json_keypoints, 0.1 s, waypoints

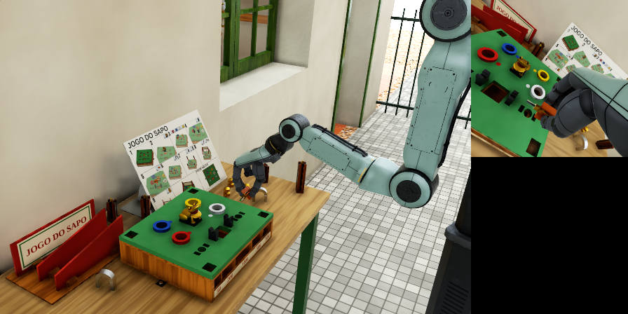R 517 145 179, 1 -1 -100, 94 35 1, 9, tips 19 42 148, 30 70 149, 8 69 149, -14 52 67. Base. Camera -362 990 857, 68 -61 -42, -65 -76 4
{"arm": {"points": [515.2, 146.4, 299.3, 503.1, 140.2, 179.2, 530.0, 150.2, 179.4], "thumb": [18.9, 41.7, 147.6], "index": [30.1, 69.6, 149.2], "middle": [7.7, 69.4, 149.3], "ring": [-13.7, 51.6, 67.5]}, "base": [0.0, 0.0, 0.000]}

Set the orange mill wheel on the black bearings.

{"arm": {"points": [494.2, 261.5, 273.9, 486.3, 258.1, 153.8, 505.2, 264.8, 154.0], "thumb": [20.9, 57.7, 142.0], "index": [28.8, 62.3, 146.9], "middle": [7.7, 60.9, 146.3], "ring": [-13.7, 51.7, 67.4]}, "base": [-0.7, 0.0, 0.000]}
